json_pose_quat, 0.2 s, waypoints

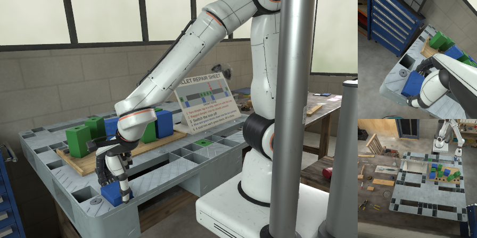R 369 333 1002, 0 0 -100, 100 1 0, 83, tips 21 12 177, 34 117 178, 9 117 179, -14 60 80, -31 60 72. Base. Camera -250 589 1396, 73 -62 -28, -66 -75 -6
{"arm": {"position": [0.369, 0.333, 1.002], "rotation": [0.001, 0.703, 0.711, 0.000], "gripper": 0.083, "thumb": [0.021, 0.012, 0.177], "index": [0.034, 0.117, 0.178], "middle": [0.009, 0.117, 0.179], "ring": [-0.014, 0.060, 0.080], "little": [-0.031, 0.060, 0.072]}, "base": [0.000, 0.000, 0.000]}

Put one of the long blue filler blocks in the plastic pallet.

{"arm": {"position": [0.369, 0.333, 1.001], "rotation": [0.001, 0.703, 0.711, 0.002], "gripper": 0.089, "thumb": [0.021, 0.010, 0.177], "index": [0.034, 0.121, 0.178], "middle": [0.009, 0.121, 0.178], "little": [-0.030, 0.059, 0.072]}, "base": [0.000, 0.001, 0.000]}
